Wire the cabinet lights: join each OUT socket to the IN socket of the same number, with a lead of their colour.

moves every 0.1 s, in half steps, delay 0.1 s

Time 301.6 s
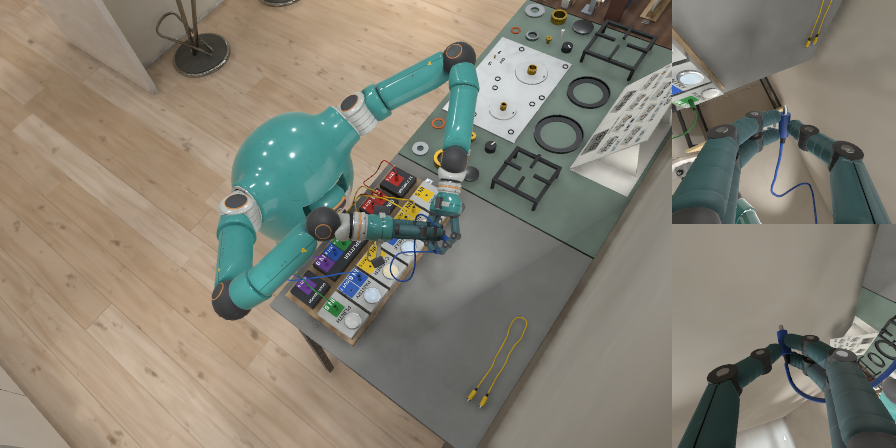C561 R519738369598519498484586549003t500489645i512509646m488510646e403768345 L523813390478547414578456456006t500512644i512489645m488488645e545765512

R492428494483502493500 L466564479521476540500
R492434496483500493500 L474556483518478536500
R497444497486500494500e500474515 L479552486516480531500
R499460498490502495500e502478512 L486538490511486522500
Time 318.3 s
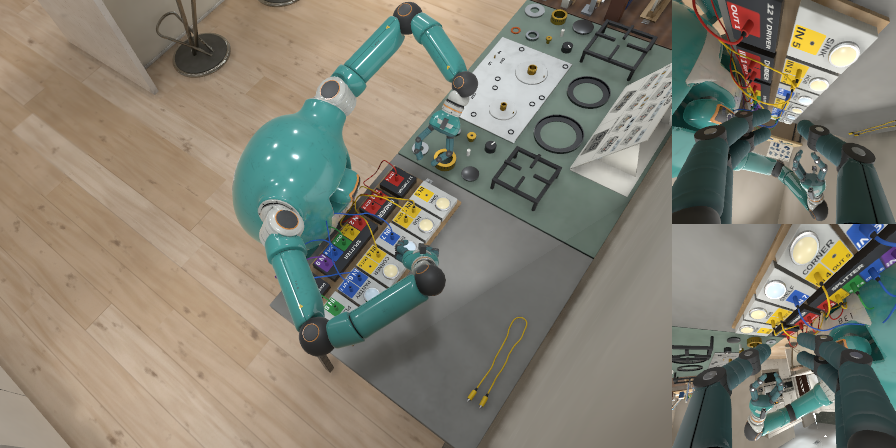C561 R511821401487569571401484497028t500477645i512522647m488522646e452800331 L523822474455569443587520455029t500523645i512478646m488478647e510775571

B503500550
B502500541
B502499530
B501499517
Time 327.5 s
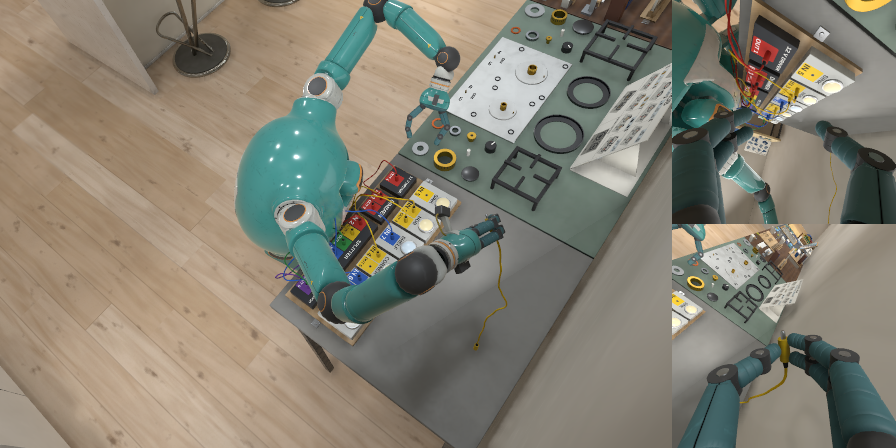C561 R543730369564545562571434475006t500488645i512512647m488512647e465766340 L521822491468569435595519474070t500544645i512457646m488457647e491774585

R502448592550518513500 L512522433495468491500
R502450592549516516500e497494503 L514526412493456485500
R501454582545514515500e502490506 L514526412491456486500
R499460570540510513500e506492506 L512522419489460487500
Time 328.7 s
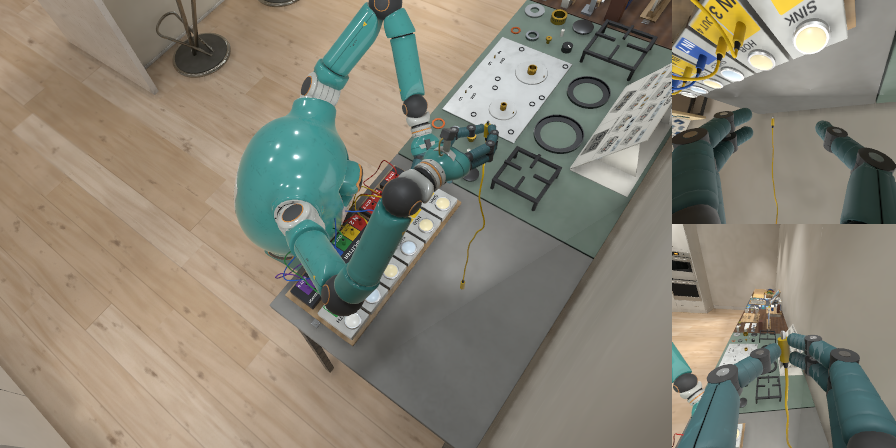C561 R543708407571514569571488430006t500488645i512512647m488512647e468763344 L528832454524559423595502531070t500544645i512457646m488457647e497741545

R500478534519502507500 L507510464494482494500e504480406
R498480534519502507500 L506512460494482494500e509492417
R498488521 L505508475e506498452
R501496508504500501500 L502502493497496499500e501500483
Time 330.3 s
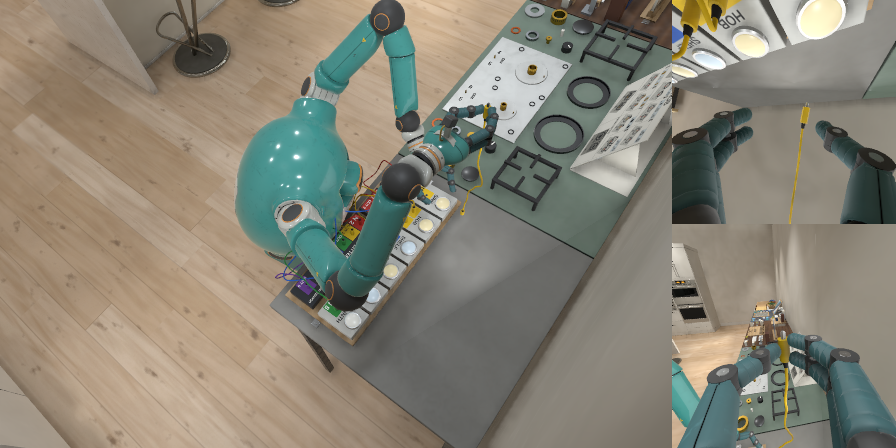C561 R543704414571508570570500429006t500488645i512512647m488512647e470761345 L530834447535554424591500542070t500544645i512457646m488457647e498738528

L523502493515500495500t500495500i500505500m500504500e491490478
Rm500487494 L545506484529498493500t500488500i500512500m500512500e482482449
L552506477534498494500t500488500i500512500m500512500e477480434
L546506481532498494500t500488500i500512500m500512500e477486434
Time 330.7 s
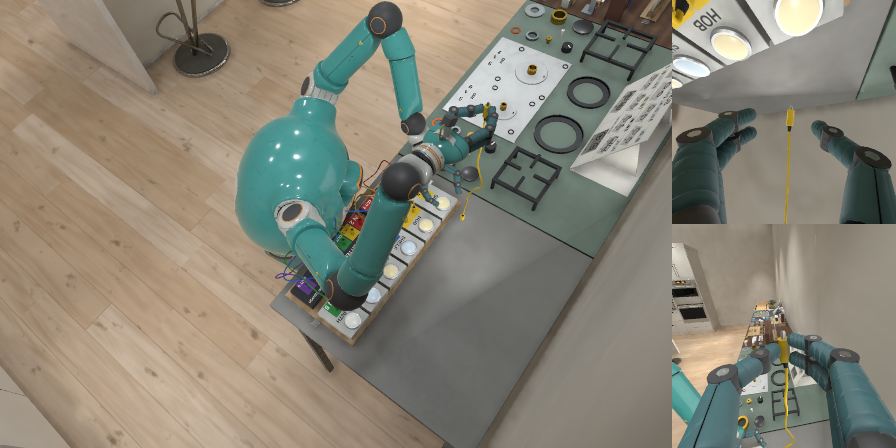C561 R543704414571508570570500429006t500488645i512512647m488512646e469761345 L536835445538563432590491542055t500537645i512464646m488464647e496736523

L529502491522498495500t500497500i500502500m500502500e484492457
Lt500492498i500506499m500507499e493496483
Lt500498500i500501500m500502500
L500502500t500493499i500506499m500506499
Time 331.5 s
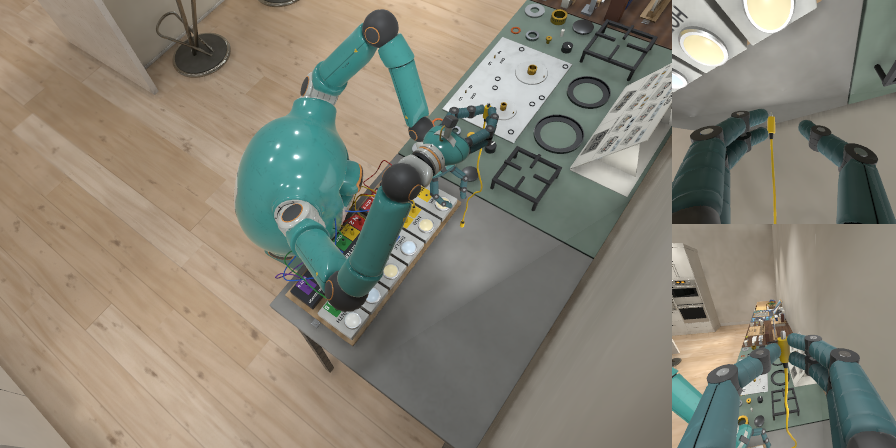C561 R543704414571508570570500429006t500488645i512512647m488512646e469761345 L541836443540570441590483541032t500524645i512475646m488476646e493734514

Lt500503501
hold
hold
hold
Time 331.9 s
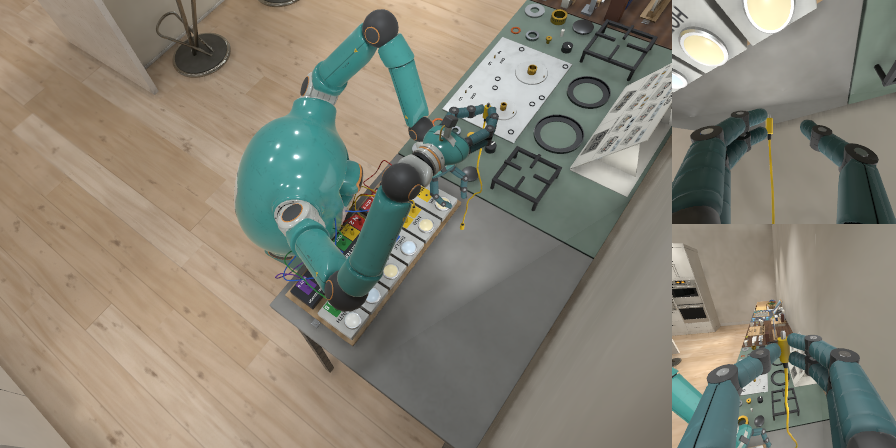C561 R543704414571508570570500429006t500488645i512512647m488512646e469761345 L541836443540570441590483541036t500527646i512474647m488474647e493734514

hold
hold
L498506482492500501500
L497512463484500501500e535528504
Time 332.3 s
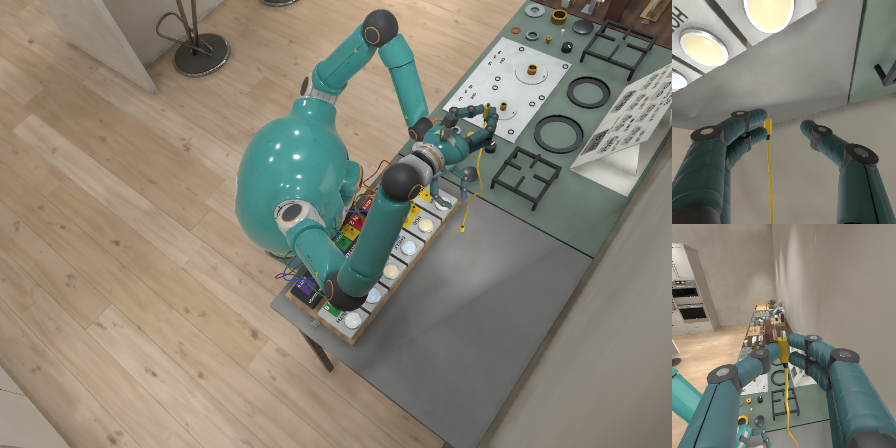C561 R543704414571508570570500429006t500488645i512512647m488512646e469761345 L541836443540570441590484541036t500527646i512474647m488474647e493734514

L494516456482500502500e544538507
L496514459482500502500e540538506
L498510475e525524505
hold
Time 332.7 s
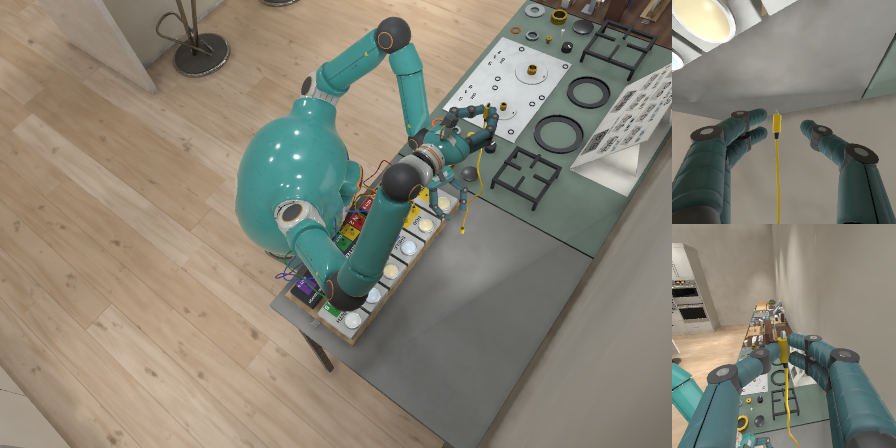C561 R544704414571509570570500429006t500488645i512512647m488512646e469761345 L540840434539562432590491543036t500527646i512474647m488474647e501741514

hold
hold
hold
L500500500
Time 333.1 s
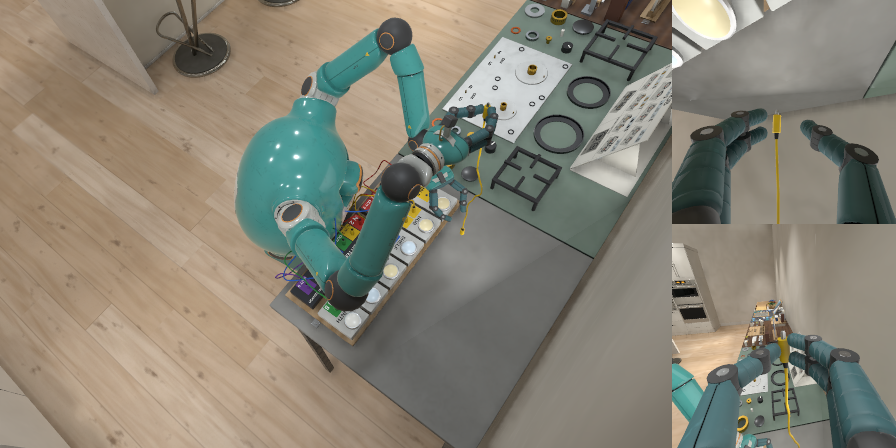C561 R543704414571508570570500429006t500488645i512512647m488512646e469761345 L540839433539562432590490543036t500527646i512474647m488474647e502742515

hold
hold
hold
hold
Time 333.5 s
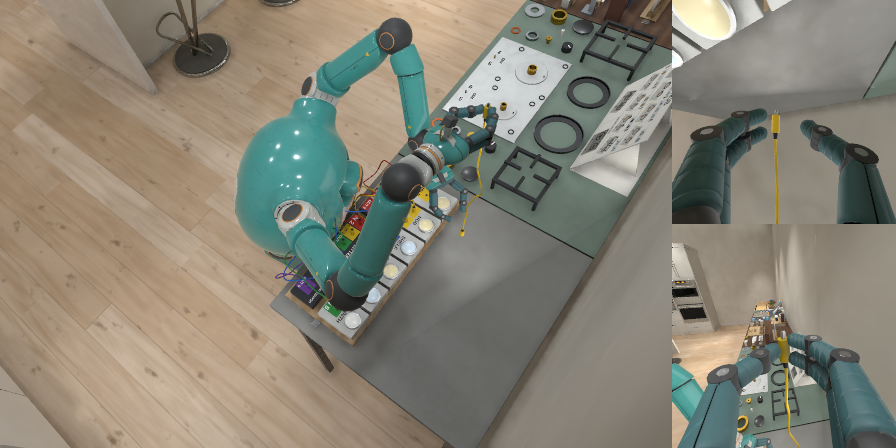C561 R543704414571508570570500429006t500488645i512512647m488512646e469761345 L540839433539562432590491543036t500527646i512474647m488474647e502742515

hold
L503502484496500501500t500496500i500505500m500505500e510510497
L504504467494500502500t500495500i500506500m500506500e518522492
L508508458494500502500t500499500i500501500m500502500e520526483
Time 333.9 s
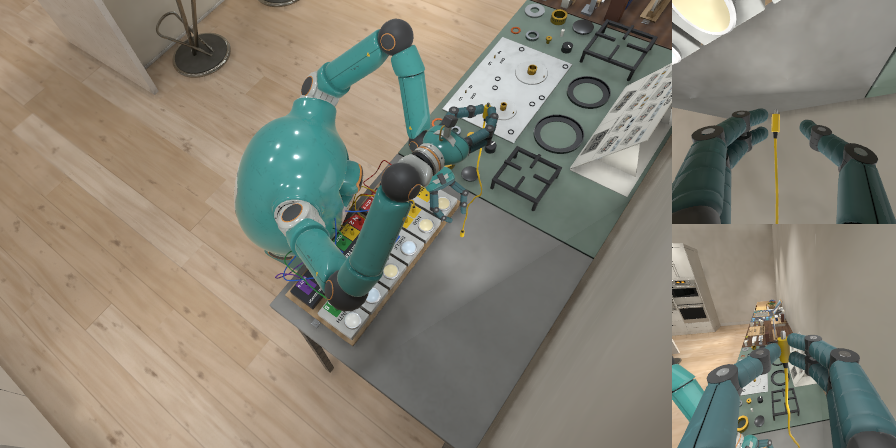C561 R543704414571508570570500429006t500488645i512512647m488512646e469761345 L540839431539561431590492543032t500525646i512476647m488476647e503743514

L509506455494500502500t500494499i500505499m500505499e516524476
L512502458t500499500i500501500m500501500e506514473
L514502466t500493498i500506498m500506498e502510474
L508502479t500501500i500500501m500499500e501506485
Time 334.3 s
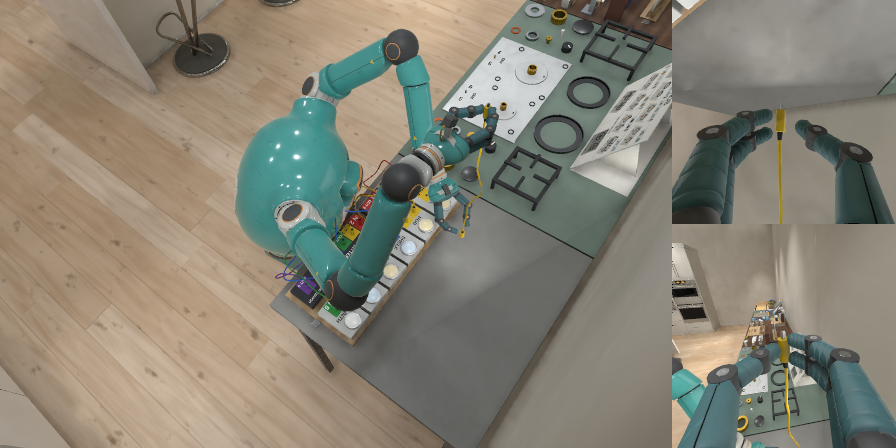C561 R543704414571509570570500429006t500488645i512512647m488512646e469761345 L543841422538559429590494543024t500521645i512480647m488480647e506748510

Li500499500m500499500e501502496
hold
Lt500501501
hold
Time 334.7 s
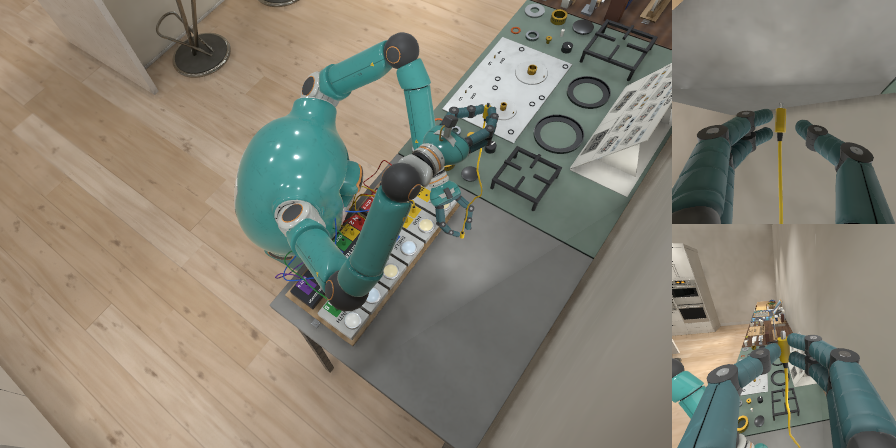C561 R543704414571508570570500429006t500488645i512512647m488512646e470761345 L543841420538559429590494543025t500522645i512480646m488480646e506749508

hold
L499500492497498499500t500495500i500504500m500504500
L500502485t500494500
L501502489498500501500t500494500i500504500m500504500
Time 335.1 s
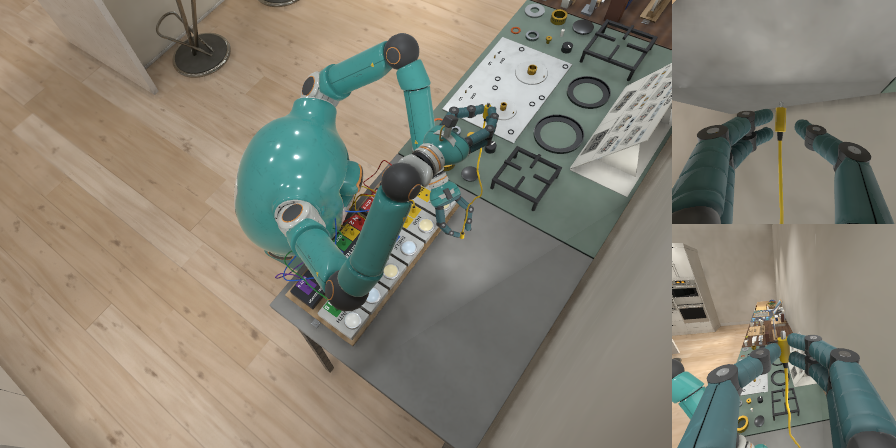C561 R543704414571508570570500429006t500488645i512512647m488512646e470761345 L543841419539558429590494544021t500519646i512481646m488482646e506749507

Lt500495500i500504500m500504500
Lt500495500i500504500m500504500
Lt500495500i500504500m500504500
Lt500495500i500504500m500504500
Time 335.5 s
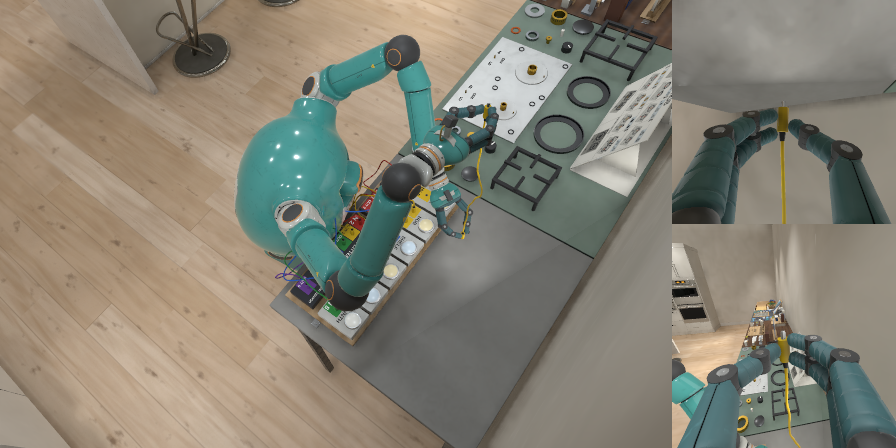C561 R543704414571509570570500429006t500488645i512512647m488512646e470761345 L543841418539558428590495544010t500513646i512486646m488486646e507750506

Lt500499500i500504500m500499500
Li500504500
Li500505500m500500499
Lt500500499i500505500
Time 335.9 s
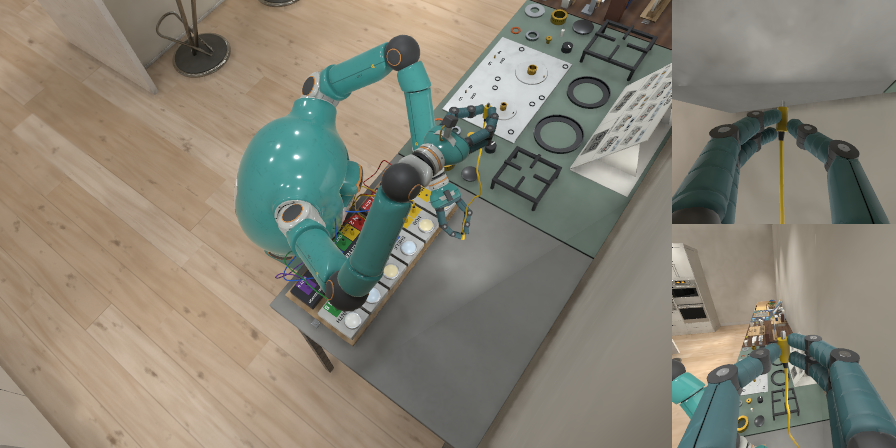C561 R543704414571508570570500429006t500488645i512512647m488512646e470761345 L543841418539558428590495544007t500512646i512490647m488485647e507750506

Li500505500
Lt500495498i500502499m500502499
Lt500489496i500504497m500506498
Lt500490496
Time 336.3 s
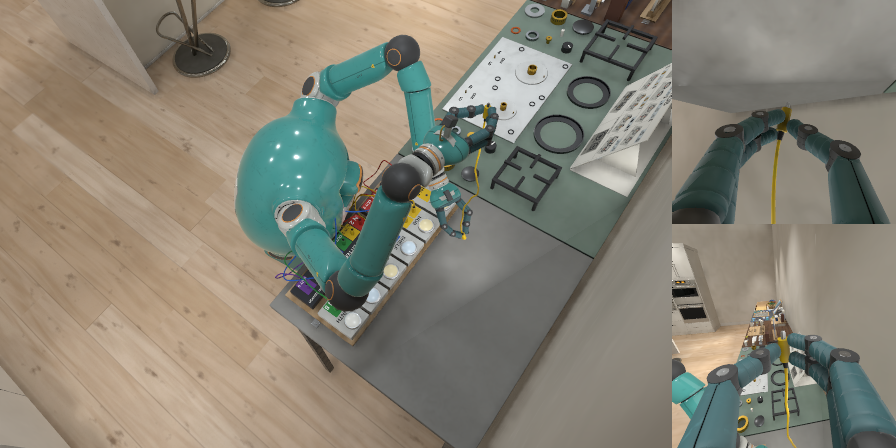C561 R543704414571508570570500429006t500488645i512512647m488512646e470761345 L543841418539558428590495544004t500511645i512493647m488486646e507750506

Lt500491496i500506497m500507498
Lt500496498i500502499
Lt500497499
hold
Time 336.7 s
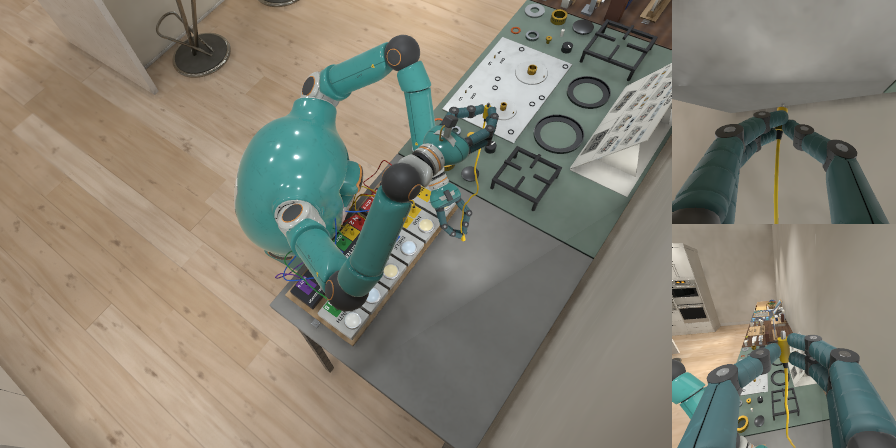C561 R543704414571508570570500429006t500488645i512512647m488512646e470761345 L543841418539558428590495544000t500507644i512496644m488486646e507750506

Li500501500
hold
hold
hold
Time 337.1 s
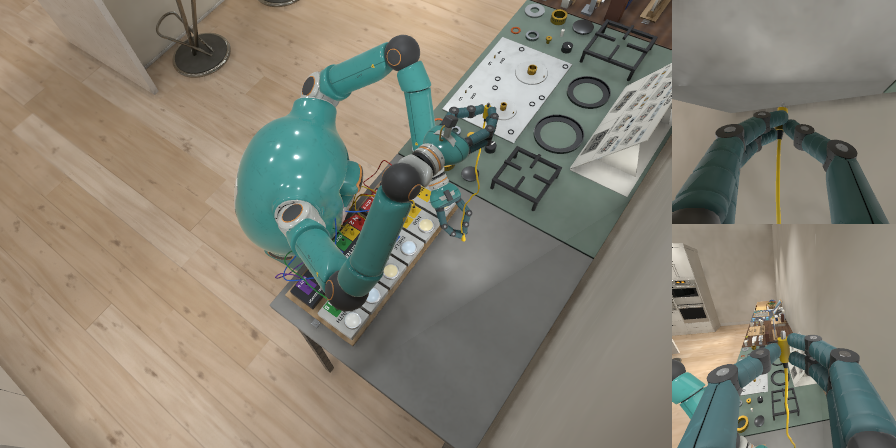C561 R543704414571508570570500429006t500488645i512512647m488512646e470761345 L543841418539558428590495544000t500508644i512496645m488486646e507750506

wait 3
R501522497487498492500 L505482509500504494500
R505548496473496481500 L510460520502508487500
R508582493456492468500 L518430536503512478500
R508608493440486458500e472544465 L523408547505516471500m500508497
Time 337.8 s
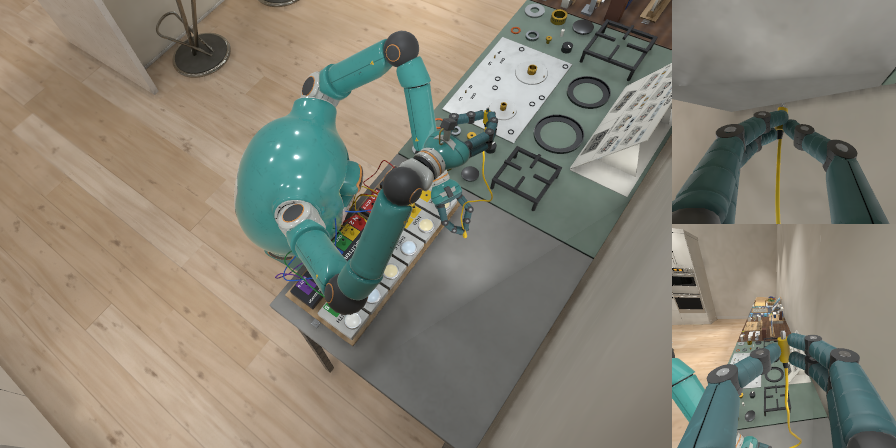C561 R544711413570511570571483432006t500488645i512512647m488512646e468767341 L545835421540556427591488540000t500508644i512496645m488486646e504745513

R511622494433482454500e468548464 L528394554506516467500
R513626500432480450500e472542471 L528390554507518464500
R513628507431476448500 L529388552507518462500
R514630510431474448500 L530388549507516462500
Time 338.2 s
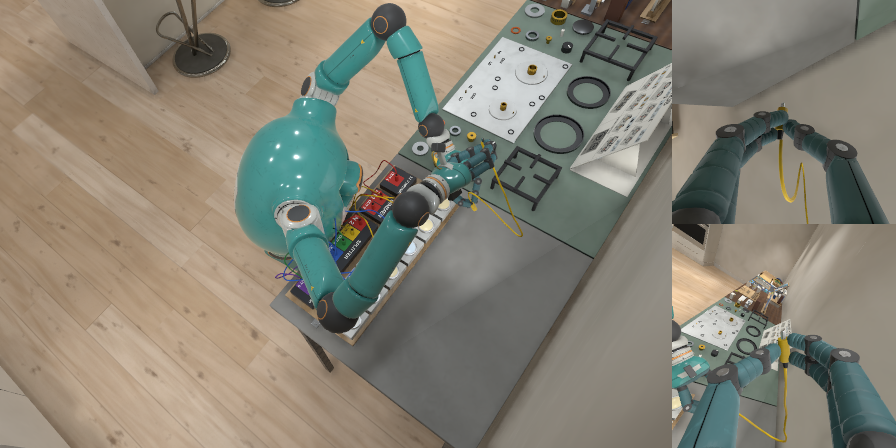C561 R546735412568519571563436456006t500488645i512512647m488512646e462774336 L550814431543550425589466529000t500508644i512496645m488487646e498737527

R515624514431472448500 L532384547507514464500
R515624520431470448500 L530382543509514463500
R515622529433468448500 L529384537509514462500
R517622532435466447500e516536497 L530382535509514462500
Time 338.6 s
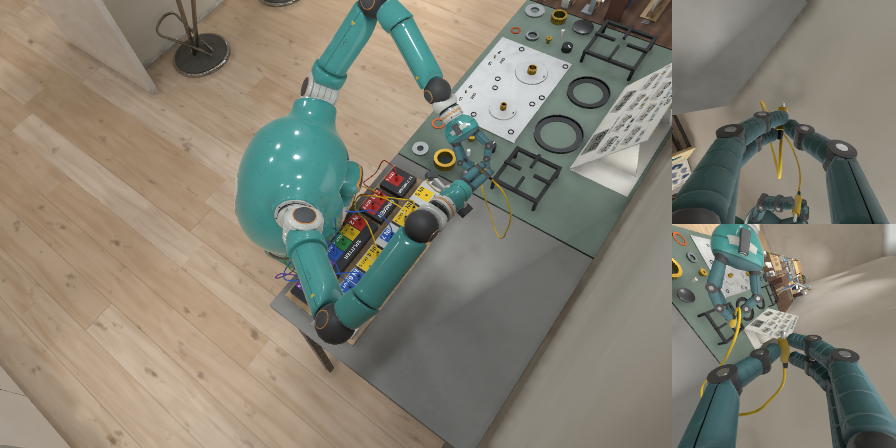C561 R549763416563529572534406508006t500488645i512512647m488512646e461782333 L557789442547542422579440516000t500508644i512497645m488487646e490735544

R517620539437464447500 L531380530509512462500
R516618545437462449500 L529380526511510461500
R518616549437460449500 L530380522511510461500
R517614553439458448500e550544520 L529378520509510462500
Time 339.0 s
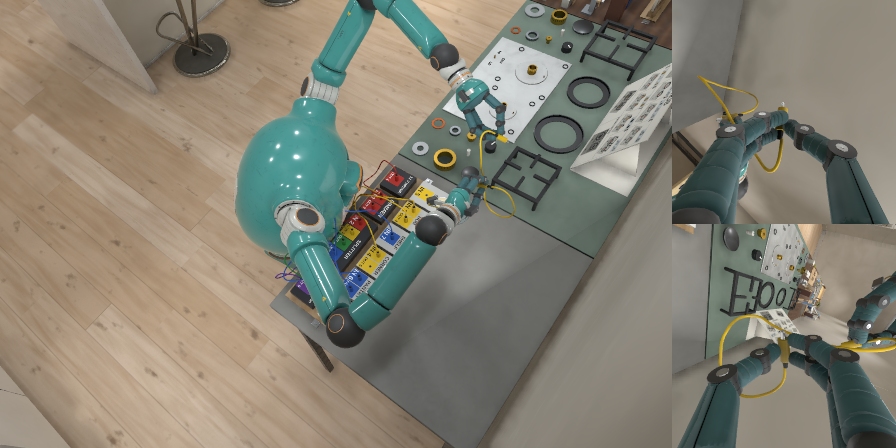C561 R553793426557540571481422559006t500488645i512512647m488512646e470794334 L564758449552532421555417502000t500508644i512497645m488487646e489738556

R517612560442458451500e555544527 L530378516509508462500
R518608564444456451500e556544532 L529376512511508461500
R518602564449456451500e556544537 L525378507511508461500
R517598560453456456500e552540538 L525388505509506463500
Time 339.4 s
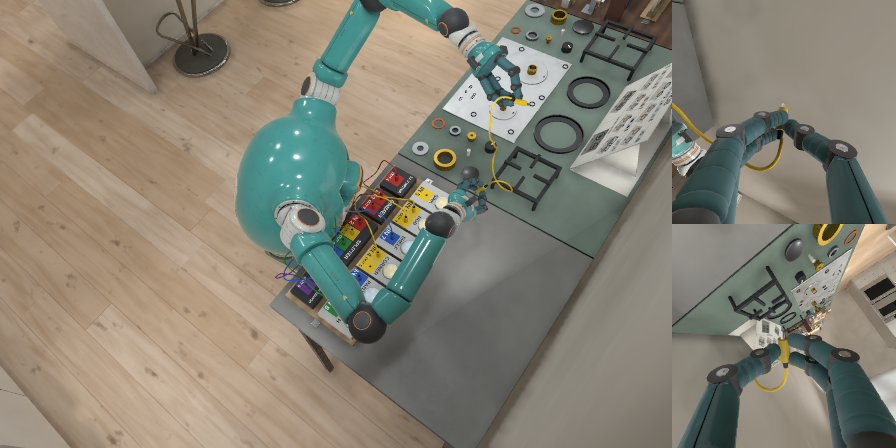C561 R556815437553548570442460571006t500488645i512512647m488512646e479802339 L570734452554524419532406493000t500508644i512497645m488487646e491740555

R513576546462466468500 L520414504508504472500
R507546529476478476500 L513438502504502480500t500497499m500509496
R502522514488490489500 L506470500
hold
